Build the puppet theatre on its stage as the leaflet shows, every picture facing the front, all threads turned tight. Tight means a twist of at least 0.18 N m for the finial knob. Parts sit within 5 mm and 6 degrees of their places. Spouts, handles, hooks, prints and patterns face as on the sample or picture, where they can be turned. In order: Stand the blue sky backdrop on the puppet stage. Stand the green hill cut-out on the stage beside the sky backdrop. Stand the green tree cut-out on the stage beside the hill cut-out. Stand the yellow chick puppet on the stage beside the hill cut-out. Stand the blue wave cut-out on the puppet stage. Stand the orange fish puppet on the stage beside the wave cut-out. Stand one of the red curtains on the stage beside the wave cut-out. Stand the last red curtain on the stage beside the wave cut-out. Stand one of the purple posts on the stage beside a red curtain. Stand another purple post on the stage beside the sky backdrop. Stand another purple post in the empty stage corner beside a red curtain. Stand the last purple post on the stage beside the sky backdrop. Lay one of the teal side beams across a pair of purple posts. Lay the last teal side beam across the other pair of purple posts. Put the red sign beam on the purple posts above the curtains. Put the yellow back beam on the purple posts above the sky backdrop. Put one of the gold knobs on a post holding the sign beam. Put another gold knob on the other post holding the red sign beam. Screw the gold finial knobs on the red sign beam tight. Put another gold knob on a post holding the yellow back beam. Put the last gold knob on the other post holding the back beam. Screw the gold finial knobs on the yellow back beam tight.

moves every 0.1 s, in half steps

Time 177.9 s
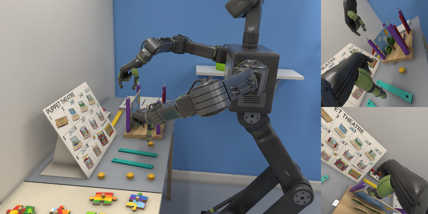C519 R461588581494600502400494507026t516518624i515575626m507543574r490541566l479539560e525546648 L483623534479591537544542421071t515512623i515397625m506457575r490460570l478461561e535556438

hold
R503498505 Lt500489502i500506501
R510496519499496501500 L500502503496508499500t500484501i500512501
R519494536499492501500 L498508506491516498500t500485499i500511500
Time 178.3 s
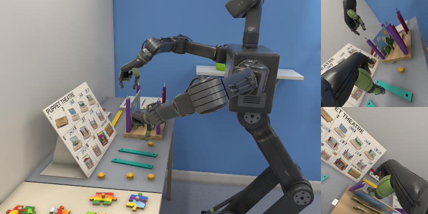C519 R463588584493600501400493505026t516518624i515575626m507543574r490541566l479539560e526546650 L483623534481591536541541418053t515500625i515407627m506456575r490459566l478461560e533554439

R529492561499490504500 L496512507487520499500t500490493i500506498
R538490581498486506500 L495516506486524498500t500489487i500507489
R546488599498482506500e584508595 L495516503484526497500t501490485i501511482
R549488607499480504500e598504592 L496516504483526498500t501488488i501510484
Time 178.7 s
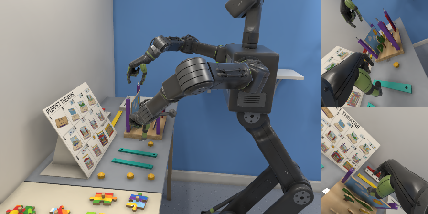C519 R471586602489599499401489493026t516518624i515575626m507543574r490541566l479539560e539548667 L482627535489595529525531408032t516486610i516421612m506456575r490459566l478461560e525543448

R552486610499478504500 L496516504484526500500t500495494i501508492
R554486609498478506500 L495516503486526498500t500496498i500504498
R552486610498478506500 L492516503486526498500i500501499e468486552
R551488612498478506500 L495518503483526498500t500494499i500504499m500500498r500500499l501500498e472494547
